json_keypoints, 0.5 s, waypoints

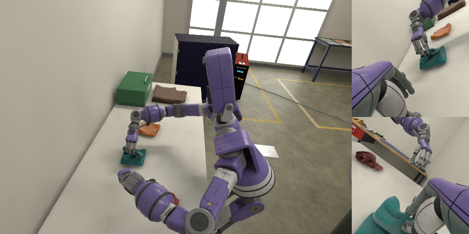R 546 -110 74, 0 36 -93, 0 93 36, 3, tips 16 34 124, 22 54 127, 3 51 128, -13 47 121. L 505 180 138, 11 -18 -98, -49 85 -21, 36, tips 15 -21 124, 21 -73 126, 4 -73 125, -13 -73 122. Base. Camera 318 872 991, -1 -84 -54, -99 -5 9
{"right": {"points": [545.3, -153.3, 186.0, 545.7, -120.6, 69.9, 545.7, -98.7, 78.5], "thumb": [16.3, 33.9, 123.8], "index": [21.9, 53.5, 126.6], "middle": [3.2, 51.1, 127.9], "ring": [-12.7, 46.6, 121.2]}, "left": {"points": [491.9, 201.2, 255.3, 490.9, 203.8, 132.1, 518.5, 156.0, 143.8], "thumb": [15.2, -21.3, 124.4], "index": [21.1, -72.8, 125.8], "middle": [4.1, -72.8, 125.3], "ring": [-12.7, -72.7, 121.7]}, "base": [0.0, 0.0, 0.000]}

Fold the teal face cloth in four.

{"right": {"points": [546.9, -180.3, 159.9, 546.8, -140.8, 46.2, 546.8, -122.5, 54.3], "thumb": [19.5, 68.5, 106.9], "index": [18.7, 27.3, 114.1], "middle": [5.3, 35.4, 118.9], "ring": [-12.6, 46.5, 121.1]}, "left": {"points": [491.3, 200.9, 255.3, 490.2, 203.6, 132.1, 517.9, 155.8, 143.7], "thumb": [15.2, -21.2, 124.5], "index": [20.3, -73.1, 125.6], "middle": [4.2, -73.6, 125.1], "ring": [-12.8, -73.0, 121.6]}, "base": [0.1, 0.2, 0.000]}
